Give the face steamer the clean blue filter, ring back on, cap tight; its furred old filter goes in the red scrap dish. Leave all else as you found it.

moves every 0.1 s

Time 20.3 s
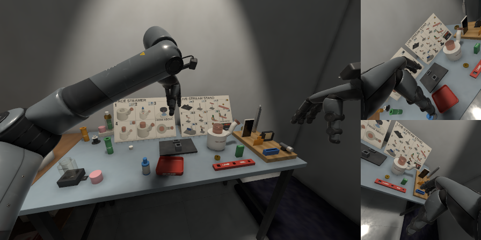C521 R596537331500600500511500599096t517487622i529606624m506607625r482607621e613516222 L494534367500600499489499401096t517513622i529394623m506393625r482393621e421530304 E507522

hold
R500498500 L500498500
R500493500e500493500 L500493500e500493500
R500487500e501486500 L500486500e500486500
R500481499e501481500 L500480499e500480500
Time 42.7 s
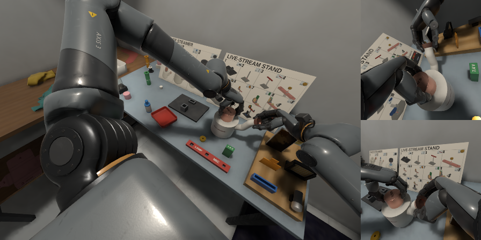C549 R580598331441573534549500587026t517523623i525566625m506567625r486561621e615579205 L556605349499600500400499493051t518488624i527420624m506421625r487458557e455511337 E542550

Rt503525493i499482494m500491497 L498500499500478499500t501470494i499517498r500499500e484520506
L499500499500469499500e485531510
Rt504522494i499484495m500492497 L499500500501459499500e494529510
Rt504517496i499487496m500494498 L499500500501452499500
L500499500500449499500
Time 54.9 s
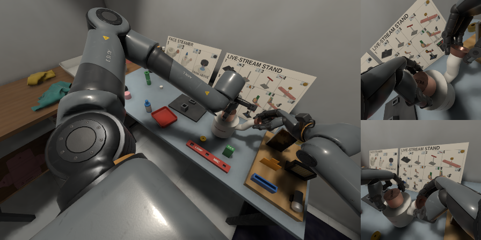C549 R581597331441573534549500587026t517523623i525565624m506566624r486561621e615579205 L556604349499600500440499420072t517498624i528409625m506409625r487460567e454525342 E542550

L500498499500546499500
L499499500499542499500e490490494
L500499501499536500500
L501498501500531500500
L501499500500529500500
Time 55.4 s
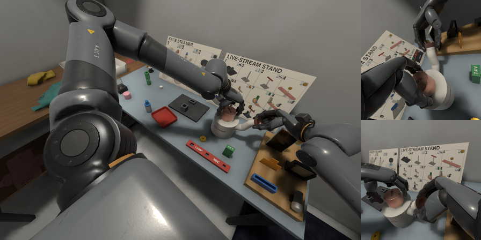C549 R580598331441573534549500587026t517523623i525565624m506566624r486561621e615579205 L555604349499600500400499492072t517498624i528409625m506409625r487460567e449520339 E542550

L501498501501530500500e507510505
L500499500500533500500e505524509
L499500498499536500500e508531511
L500500498500540501500
L500500499500546501500
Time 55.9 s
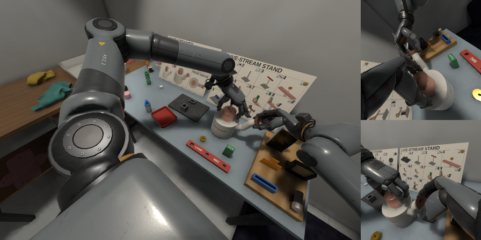C549 R581597331441573534549500587026t517523623i525565624m506566624r486561621e615578205 L555603349500600501412500547072t517498624i528409625m506409625r487460567e455531344 E542550

L500499499500551501500
L500500499500553501500
L500500499500553501500
L500501499501552502500e550510497
L500500500502552502500e549502493
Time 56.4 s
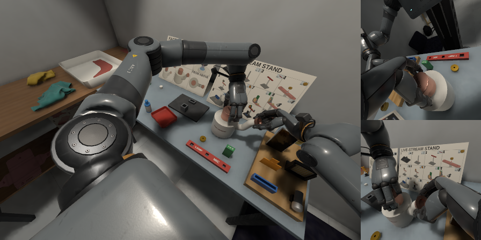C549 R581597331441573534549500587026t517523623i525565624m506566624r486561621e615578205 L556603349501600500498500600072t517498624i528409625m506409625r487460567e477540346 E542550

L500499500502553502500e544499490
L499500500502553502500
L499500500502552501500e530490489
L499499500501540501500e521483490
L499498501502520502500
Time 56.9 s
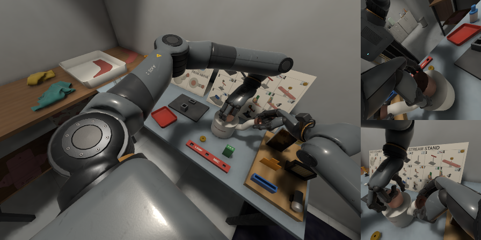C549 R580597331441573534549500587026t517523623i525565624m506566624r486561621e615579205 L556603349501600499575500566072t517498624i528409625m506409625r487460567e495537341 E542550

Rt503518496i499485495
Rt503521495i499483495m500494498
Rt503517497i499486496m500495499
Lt500495500i500503500m500505500
Rm500495498
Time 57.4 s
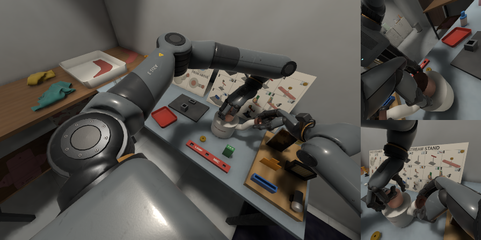C549 R581597331441573534549500587026t517523623i525565625m506566625r486561621e615579205 L555603349500600500581500558072t517498624i528409625m506409625r487460567e496537340 E542550

Rt503517496 Lt500495500i500503500m500505500
Lt500495500i500503500m500505500
Lt500496500i500503500m500505500
Lt500496500i500503500m500505500
Lt500496500i500503500m500505500
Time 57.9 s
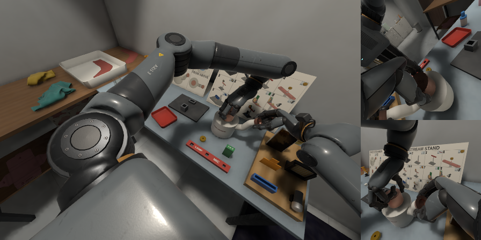C549 R581597331441573534549500587026t517523623i525565625m506566625r486561621e615579205 L555603349500600501581500558057t517490624i527415625m506418625r487460567e496537340 E542550

Lt500501500i500504500m500501500
Li500504500
Li500504500
Li500505500
Li500501500
Lt500489499i500504499m500505499r500500499
Lt501478498i499509499m500511498r500500497
Lt502469495i499514498m500515497
Lt502471495i499514498r500500497
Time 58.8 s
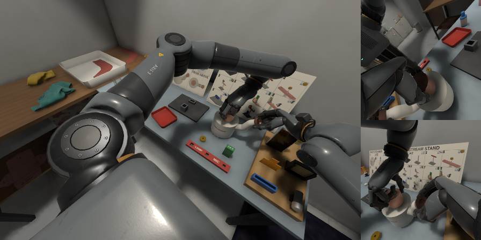C549 R580597331441573534549500587026t517523623i525565625m506566625r486561621e615579205 L555603349500600501581500558052t517488623i527420625m506419625r487460565e496537340 E542550

L500499499500488500500t502470494i499516497m500516496r500500497
L500499499500467499500r500500497
L500499499500453499500r500500497e479499508
L499499500499449499500r500500497
L500499500499448499500e464492508
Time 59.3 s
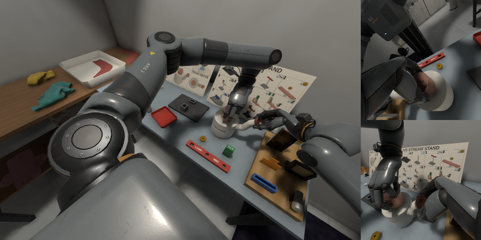C549 R581597331441573534549500587026t517523623i525565625m506566625r486561621e615579205 L555603349499600501542499591051t517488624i527421624m506420625r487460560e487537343 E542550

L500499500500447499500r500499497
L500499500500447499500e454489505
L500499501500447498500
L500499501500447498500r500499499e455483497
L499499501500448499500
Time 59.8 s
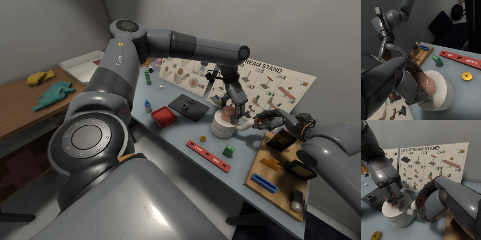C549 R581597331441573534549500587026t517523623i525566625m506566625r486561621e615579205 L556603349499600501438499579051t516488624i527421624m506420625r487458557e464530345 E542550

L499499501500451499500e466478490
Rt503518496i499484495 L500499501501458499500
Rt503521495i499483494m500494498 L500499501501462499500
Rt503523493i499481493m500493497 L499499501501466499500e492474488
Rt503525493 L499499501500471498500
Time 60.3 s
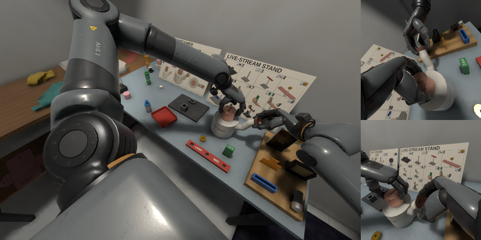C549 R580597331441573534549499587026t518524623i525566625m506566624r486561621e615579205 L556603349499600500401499512051t517487624i527420624m506419625r486458557e453517339 E542550

L499500500500474499500e492496496
Ri498480493 L499500500501475500500e488513503
L499500500501470500500e488524507
L499499501501462499500
Rt503523493i499481493 L499499501501456499500
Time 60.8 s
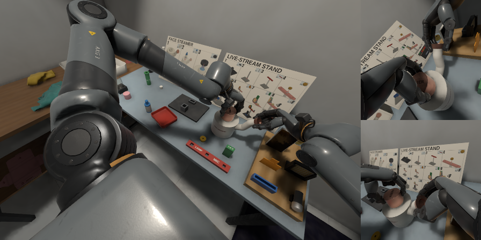C549 R580597331441573534549499587025t517524623i525565625m506566624r486561621e615579205 L556603349499600500410499456051t517487624i527420624m506419625r486458557e449523340 E542550

Rt503522494m500493498 L499499501501452499500
Rt504524493 L500499501501449499500
L500499501501447499500
Rm500492497 L499499500500447499500e548499502
L499499500500448500500
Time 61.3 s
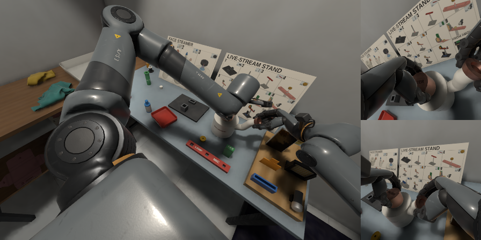C549 R580597331441573534549499587025t517524623i525566625m506566625r486561621e615579205 L556603349500600499485499401051t517488624i527421624m506420625r486458557e467524343 E542550

Rt504523493 L499498500501455500500
Rt503522493m500493497 L499495499501474501500
Rt504524493 L499494499
Rt503519495i499483494m500494498 L499495499
Rt503518496i499484495
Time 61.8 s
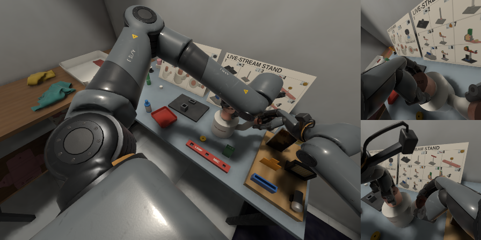C549 R581597331441573534549499587025t517524623i525565625m506566624r486561621e615579205 L555601349500600500527500404051t517488624i527421624m506420625r486458557e478524343 E542550

Rt503516496i499485495m500495498
hold
L500500500
Lt504469494i499515498m500516496r500499500
hold
Le497508503
